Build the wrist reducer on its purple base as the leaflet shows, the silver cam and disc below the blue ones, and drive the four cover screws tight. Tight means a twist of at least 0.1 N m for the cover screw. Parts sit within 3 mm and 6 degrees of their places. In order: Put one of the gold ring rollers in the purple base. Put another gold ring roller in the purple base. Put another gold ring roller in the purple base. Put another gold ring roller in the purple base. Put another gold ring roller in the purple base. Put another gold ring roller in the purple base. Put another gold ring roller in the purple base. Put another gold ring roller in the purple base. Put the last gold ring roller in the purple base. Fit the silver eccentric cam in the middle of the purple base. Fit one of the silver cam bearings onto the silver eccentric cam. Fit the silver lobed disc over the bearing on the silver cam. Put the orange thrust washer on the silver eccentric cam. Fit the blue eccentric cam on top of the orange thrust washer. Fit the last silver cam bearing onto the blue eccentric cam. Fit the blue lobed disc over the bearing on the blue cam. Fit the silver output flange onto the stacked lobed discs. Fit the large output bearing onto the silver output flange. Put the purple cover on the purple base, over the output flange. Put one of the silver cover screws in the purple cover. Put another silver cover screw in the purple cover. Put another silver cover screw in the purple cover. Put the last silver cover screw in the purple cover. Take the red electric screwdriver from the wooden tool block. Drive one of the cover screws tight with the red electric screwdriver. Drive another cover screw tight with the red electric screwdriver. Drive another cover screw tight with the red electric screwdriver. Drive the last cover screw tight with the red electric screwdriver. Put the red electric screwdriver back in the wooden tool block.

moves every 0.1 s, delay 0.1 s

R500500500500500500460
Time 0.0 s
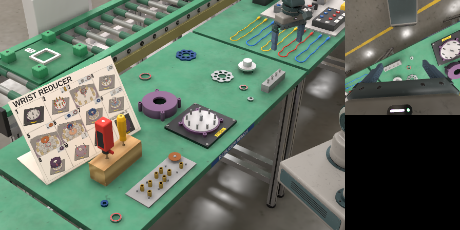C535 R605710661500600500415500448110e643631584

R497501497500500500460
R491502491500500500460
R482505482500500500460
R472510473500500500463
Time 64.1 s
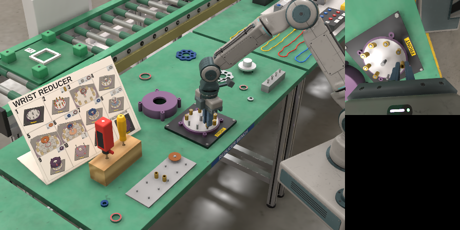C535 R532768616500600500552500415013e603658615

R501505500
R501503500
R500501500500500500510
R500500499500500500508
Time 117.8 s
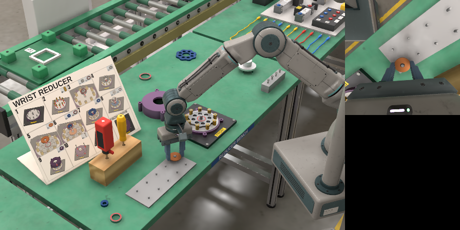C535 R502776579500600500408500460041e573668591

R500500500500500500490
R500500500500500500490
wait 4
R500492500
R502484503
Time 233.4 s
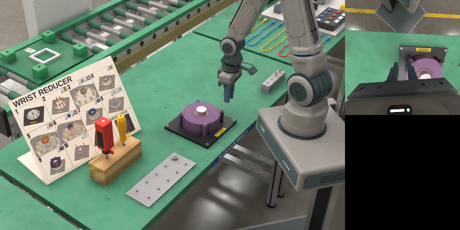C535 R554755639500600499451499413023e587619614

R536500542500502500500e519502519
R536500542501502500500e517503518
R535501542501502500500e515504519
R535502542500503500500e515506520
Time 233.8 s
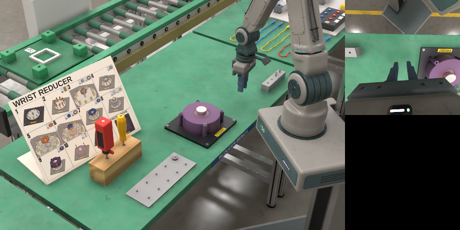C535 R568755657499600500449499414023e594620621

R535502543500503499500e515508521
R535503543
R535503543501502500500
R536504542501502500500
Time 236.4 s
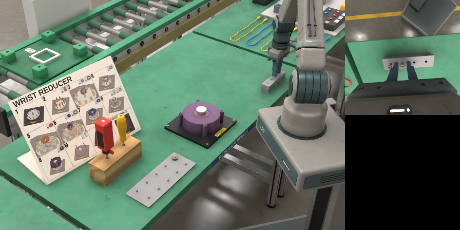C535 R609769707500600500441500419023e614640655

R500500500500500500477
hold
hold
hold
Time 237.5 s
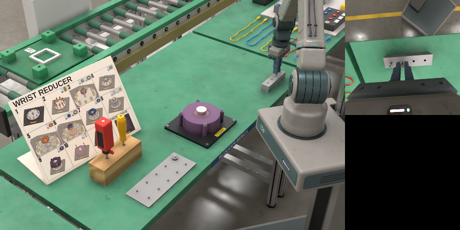C535 R609766707500600500441500419010e614638653

R499479499
R494484496
R486489491
R472492481
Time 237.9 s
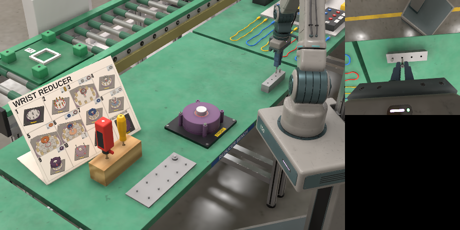C535 R609757706500600500441500419010e614633648

R460491474
R454491469
R452492467e481488480
R452493467
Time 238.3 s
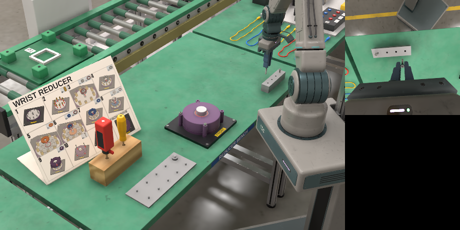C535 R594754696500600500441500419010e606628641

R451494467
R450494467
R451495467
R451495467
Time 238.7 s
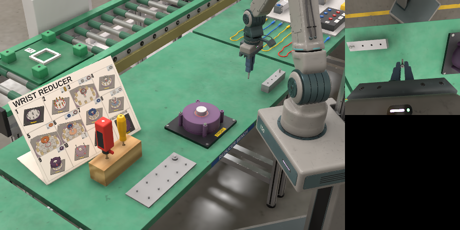C535 R574751683500600500441500419010e598624633

R451496467
R451497467
R451497467
R451498467
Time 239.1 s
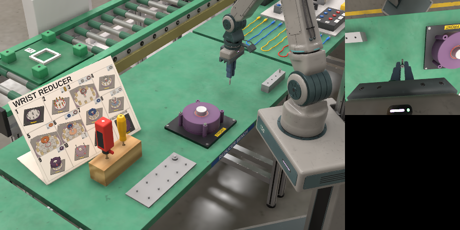C535 R554749669500600500441500419010e589623626

R451498467e480502492
R452500468e480504494
R456502471
R467505478500500500500
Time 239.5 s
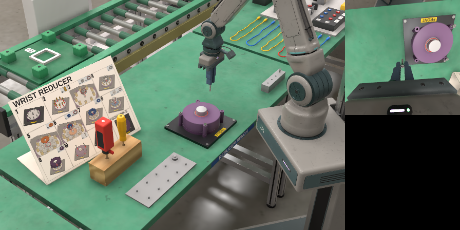C535 R533749655500600500441500419010e580624622

R480506486
R492504494
R498502499
hold
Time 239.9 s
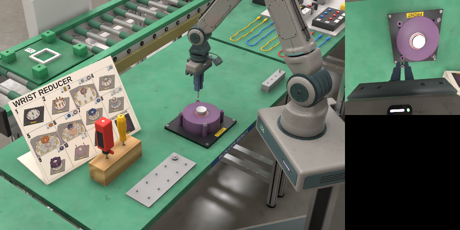C535 R524751648500600500441500419010e574626621

hold
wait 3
R500501500
R500504500
R500507500
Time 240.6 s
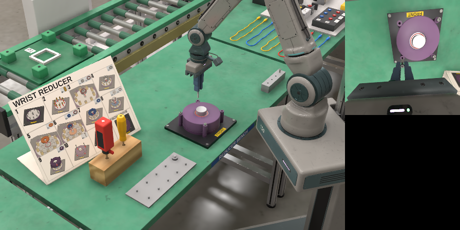C535 R524751648500600500441500419010e574626621

R500509500
R500508500
R500505500
R500502500
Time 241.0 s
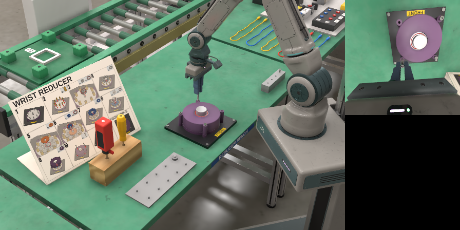C535 R523754648500600500441500419010e572627622

hold
hold
R500503501
R500506501
R500510500
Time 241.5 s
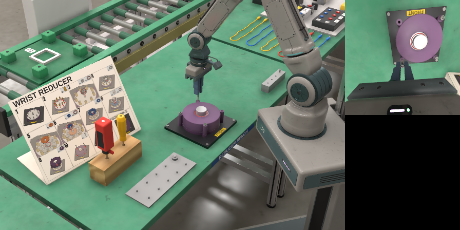C535 R524755648500600500441500419010e572628623

R500512500
R500514500
R500514500
R500512500
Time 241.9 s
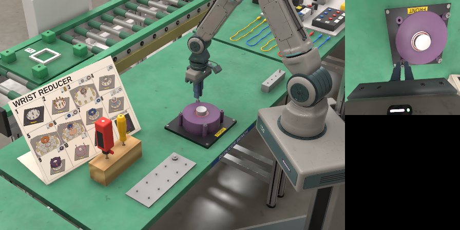C535 R524760648500600500441500419010e569630625

R500507501
R500503501
R500501500500500500510
hold
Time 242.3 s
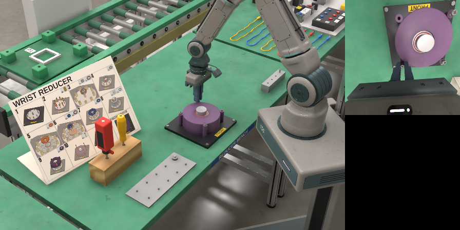C535 R524763649500600500441500419010e567632626

hold
hold
R500498501
R501492501
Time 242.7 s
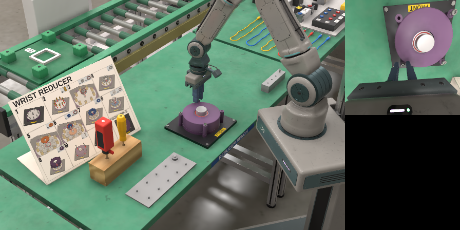C535 R523763649500600500441500419020e567632626

R504485503500500500503
R519486512
R534490524
R544495532
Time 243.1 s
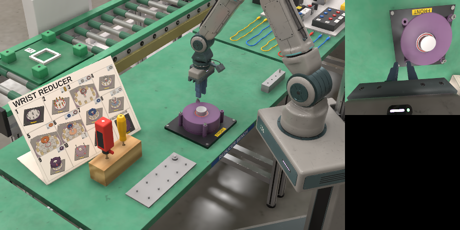C535 R528759652500600500441500419023e571629625

R547497534
R548499533
R548499533
R548499534e529500516
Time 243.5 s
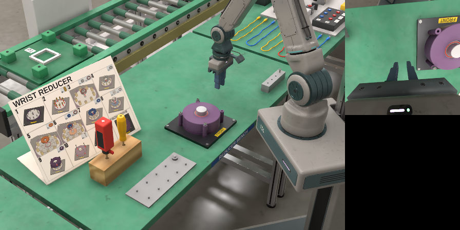C535 R548758666500600500441500419023e582627630

R548500534500500500500
R548501534
R547502534
R547502534
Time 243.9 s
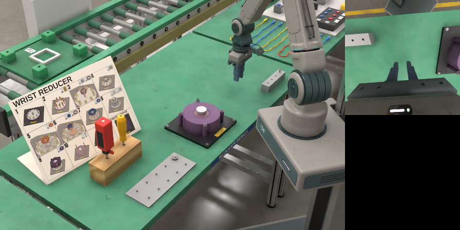C535 R568758681500600500441499419023e594627637

R548502534
R548502534
R548503534
R547504533
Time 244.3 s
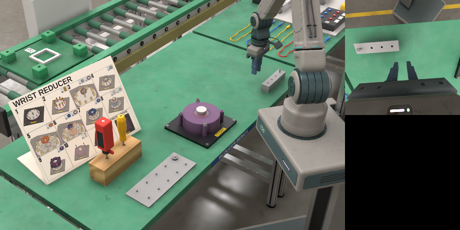C535 R587758695500600500441500419023e604630643

R547505533
R546505533
R543506530
R532507523
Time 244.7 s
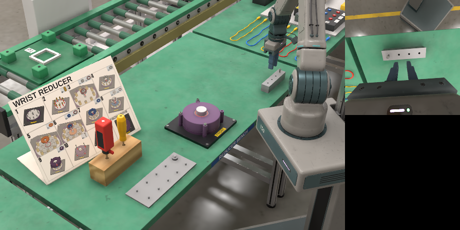C535 R607760709500600500441500419023e614635650

R521507515
R510504507
hold
hold
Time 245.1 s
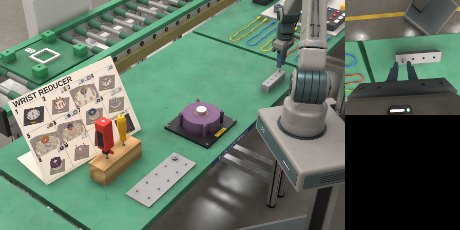C535 R615763714500600500441500419023e619640655

hold
hold
R500503500
R500506500
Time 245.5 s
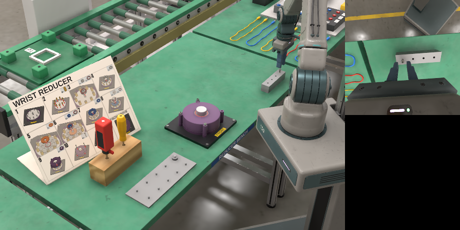C535 R615763714500600500441500419023e619640655

R499511499
R499513499
R500512499
R500509500
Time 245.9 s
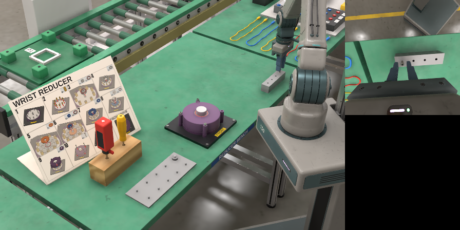C535 R614767714500600500441500419023e619642657

R500505500
hold
hold
R500499500500500500477
hold
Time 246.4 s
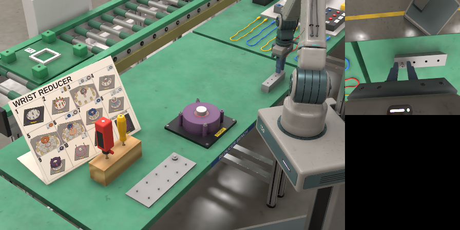C535 R614769714500600500441500419023e619643658

R500500500
hold
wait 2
R500496500e505498498
R500491500e505495495
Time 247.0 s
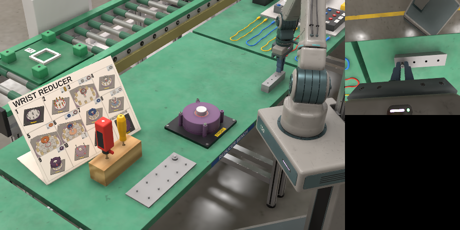C535 R614769714500600500441500419010e619643658

R501483500e502491491
R500479500
R500477500
R500479499
